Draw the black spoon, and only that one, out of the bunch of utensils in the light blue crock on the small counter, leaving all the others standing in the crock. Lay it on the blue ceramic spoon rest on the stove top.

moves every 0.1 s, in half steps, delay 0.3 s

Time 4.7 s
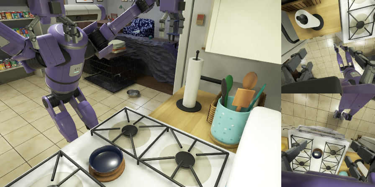C529 R419542418500600500560500580128e339504411 L537541473500600500440500420128e508507547

hold
R506504500505504498500
R516508502512510496500
R527512503519516494500
R533516503524520492500
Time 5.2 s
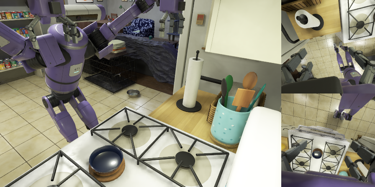C529 R420542418500600500560500580128e339504411 L537540473500600500440500420128e508507547

R537518503527522490500
R537518503527524488500
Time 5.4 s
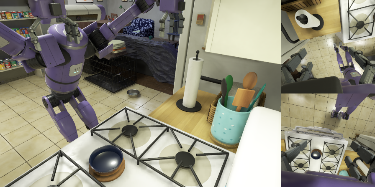C529 R421543419502600504563496578128e339504411 L536540473500600500440500420128e508507547

R537518504527524488500
R537518504527522488500
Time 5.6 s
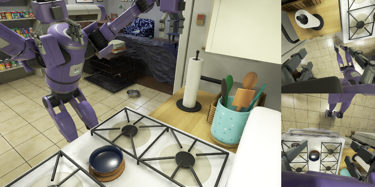C529 R426545419507599515570484570128e340505409 L537541473500600500440500420128e508507547

R537518504527522488500
R537518504527522488500e496530475
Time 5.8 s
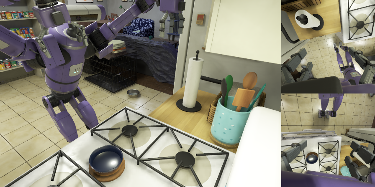C529 R430547419513596525575474561128e341507406 L537541473500600500440500420128e508507547

R535518502527522490500
R537516503527522488500
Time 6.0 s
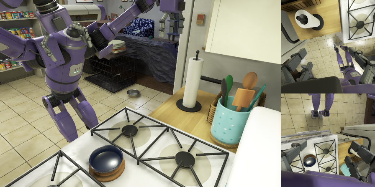C529 R434549420519592534579465551128e341510403 L537540473500600500440500420128e508507547

R537516503527524488500
R537516503527524488500
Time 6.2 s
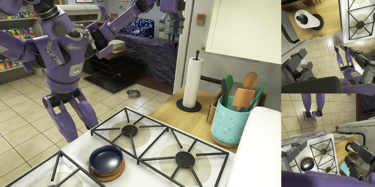C529 R438551420526587541581457540128e340513400 L537541473500600500440500420128e508507547

R537516503527522488500
R537516503527522490500e494554470
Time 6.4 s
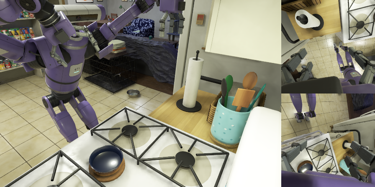C529 R443553421533581548582450527128e340517397 L537540473500600500440500420128e508507547

R539518503527522490500e490532486
R538516505527522488500e489506502
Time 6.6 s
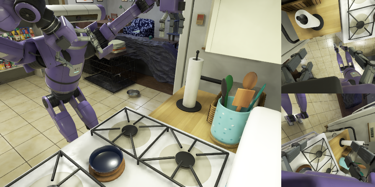C529 R446554421539576551582446517128e339523394 L537540473500600500440500420128e508507547

R537516503527524488500
R538516501527524490500
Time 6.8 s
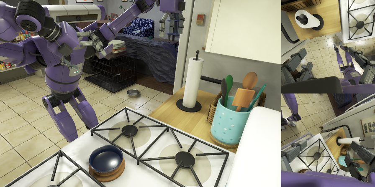C529 R451557421548567556581441501128e338529390 L537540473500600500440500420128e508507547

R538516501527524490500
R539516497527524488500
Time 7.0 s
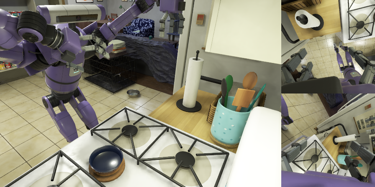C529 R455559422556559559578438488128e337531390 L537541473500600500440500420128e508507547

R546518495527524488500
R555518494527524490500
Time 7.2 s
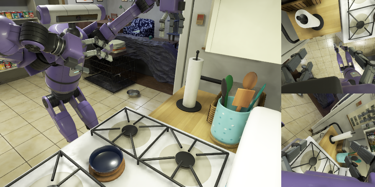C529 R460560422563550559574438474128e336530391 L537540473500600500440500420128e508507547

R568520488526524492500
R583520481526524492500
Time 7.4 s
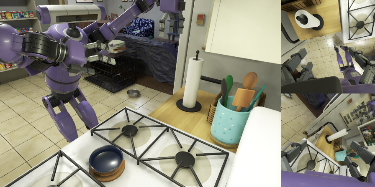C529 R464562422570541558568438461128e336531390 L537541473500600500440500420128e508507547

R593522476527524490500
R597520477527524490500
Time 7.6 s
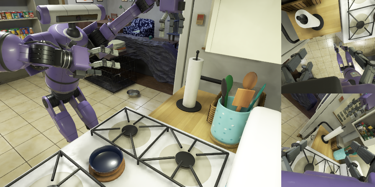C529 R471564421577533555562441448128e338536387 L536540473500600500440500420128e508507547

R597520477528524493500
R597520477528526493500
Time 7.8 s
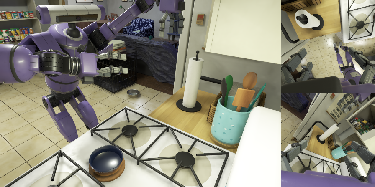C529 R480567419582525551555446437128e344548380 L536540473500600500440500420128e508507547

R598522475526526492500
R597522473526526492500
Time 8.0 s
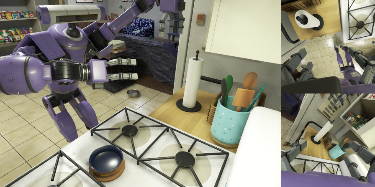C529 R491569416587517546548451427128e352558376 L537541473500600500440500420128e508507547

R597522473528526493500
R597522473526526492500e587538499
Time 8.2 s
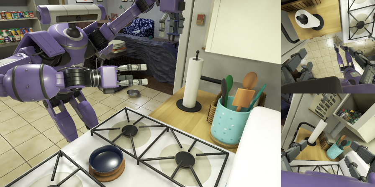C529 R500571414590511541542457420128e361564373 L537540473500600500440500420128e508507547

R597522473526526492500e589548506
R597524473527526495500e591552513
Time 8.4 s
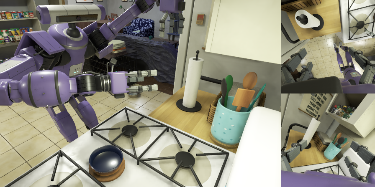C529 R513574411595503531531467411128e371568372 L537541473500600500440500420128e508507547

R597522473525524494500e593552520
R599520473524524493500
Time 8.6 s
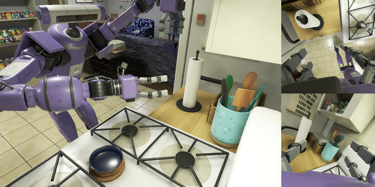C529 R524576408597497523521476405128e381572371 L537541473500600500440500420128e508507547

R593512478521520495500
R584506485514514496500
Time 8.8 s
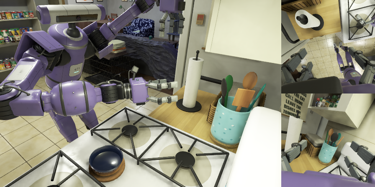C529 R532578406599494516514484402128e391578373 L537540473500600500440500420128e508507547

R563502490507508498500
R541498493503506499500
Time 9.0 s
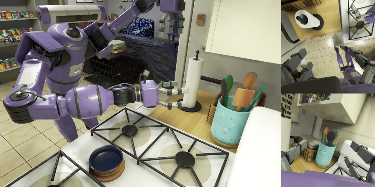C529 R546581403599490505504495400128e401584376 L537541473500600500440500420128e508507547

R522498493
R510500495
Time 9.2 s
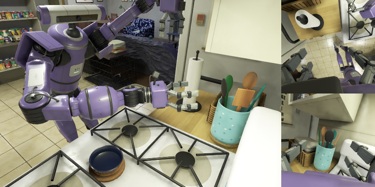C529 R555581402599489501501499400128e410587379 L537541473500600500440500420128e508507547

hold
hold
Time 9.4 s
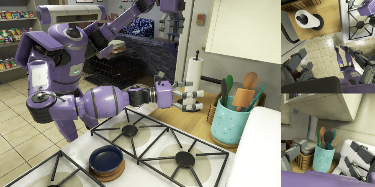C529 R559581401599488499499500400128e415588382 L537541473500600500440500420128e508507547

hold
hold
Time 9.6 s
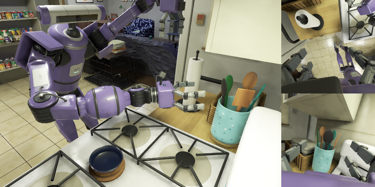C529 R559581401599488499499500400128e416589382 L537540473500600500440500420128e508507547

R523494500502500501460
R547488500502500501460
R556488503500500500460
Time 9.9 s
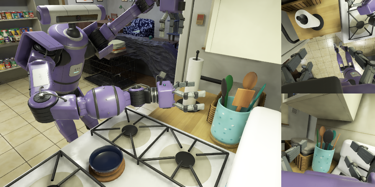C529 R559581401599488499499500400128e416588382 L537541473500600500440500420128e508507547

R557490501500500500500
R551490499500500500460
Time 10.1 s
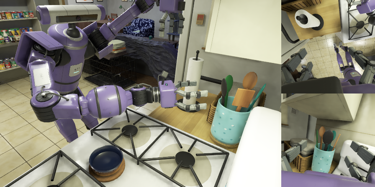C529 R561580401599488499499500400128e418588383 L536540473500600500440500420128e508507547

R544492501500500500462
R532498499
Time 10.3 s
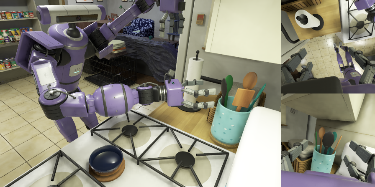C529 R568579401599488499499500400123e424588386 L537541473500600500440500420128e508507547

R522500499500502500460
R513498500500502500460
